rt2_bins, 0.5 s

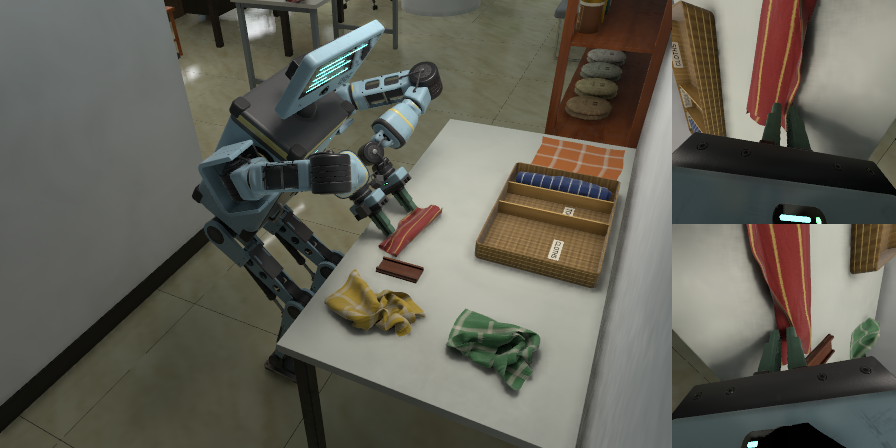R 438 -64 827, 67 -6 -74, 74 -5 67, 10. L 452 75 825, 67 -7 -74, -74 9 -67, 10. Base. Camera 960 -1243 1825, -41 69 -60, 88 47 -7

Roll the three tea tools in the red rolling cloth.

0 125 128 133 129 128 128 204 125 128 134 127 128 128 204 128 128 128
